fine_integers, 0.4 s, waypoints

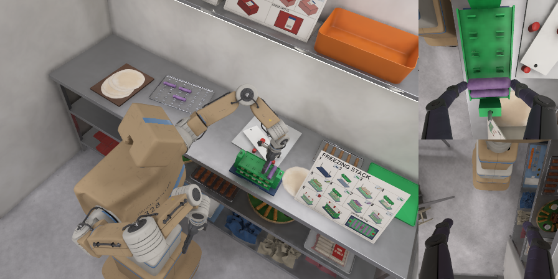R 283 -34 242, 0 0 -100, 0 100 0, 126, tips 0 -74 146, 0 74 147. L 374 508 130, 0 0 -100, 1 100 0, 78, tips 0 48 146, 0 -46 146. Base. Camera 480 -457 1414, -26 57 -78, 85 52 9
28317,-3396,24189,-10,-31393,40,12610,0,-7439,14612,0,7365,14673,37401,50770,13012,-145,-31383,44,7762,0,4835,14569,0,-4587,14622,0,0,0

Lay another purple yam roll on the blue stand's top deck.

28327,-3370,24185,-10,-31395,45,12610,0,-7436,14613,0,7360,14675,37392,50678,10739,-144,-31383,46,6252,0,4617,14574,0,-4240,14621,11,-1,0
